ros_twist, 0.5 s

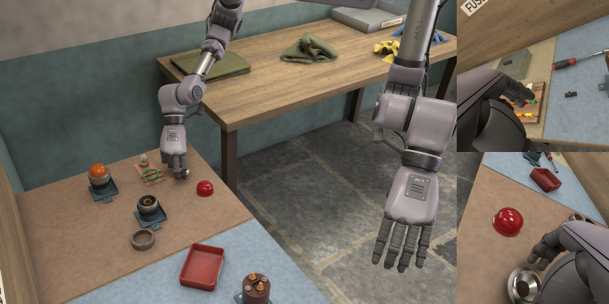R 259 -322 24, 0 0 -100, 88 48 0, 59, tips 15 10 124, 24 84 125, 5 84 125, -11 40 66, -27 37 60. L 497 277 249, 0 0 -100, -100 0 0, 96, tips 15 12 123, 26 -105 124, 5 -106 125, -16 -106 122, -40 -102 103. Base. Camera 1069 230 819, -72 -35 -60, -43 90 0

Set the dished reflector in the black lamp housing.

right_twist: {linear: {x: 0.001, y: 0.000, z: -0.011}, angular: {x: 0.00, y: 0.00, z: 0.00}}
right_gripper: {position: 0.050}
right_thumb: {thumb_x: 0.000, thumb_y: 0.010, thumb_z: 0.000}
right_index: {index_x: -0.001, index_y: -0.010, index_z: 0.000}
right_middle: {middle_x: 0.000, middle_y: -0.010, middle_z: 0.000}
right_ring: {ring_x: 0.000, ring_y: 0.000, ring_z: 0.000}
right_little: {little_x: 0.000, little_y: 0.000, little_z: 0.000}
left_twist: {linear: {x: 0.000, y: 0.000, z: 0.000}, angular: {x: 0.00, y: 0.00, z: 0.00}}
left_gripper: {position: 0.096}
left_thumb: {thumb_x: 0.000, thumb_y: 0.000, thumb_z: 0.000}
left_index: {index_x: 0.000, index_y: 0.000, index_z: 0.000}
left_middle: {middle_x: 0.000, middle_y: 0.000, middle_z: 0.000}
left_ring: {ring_x: 0.000, ring_y: 0.000, ring_z: 0.000}
left_little: {little_x: 0.000, little_y: 0.000, little_z: 0.000}
cmd_vel: {linear: {x: 0.000, y: 0.000}, angular: {z: 0.000}}
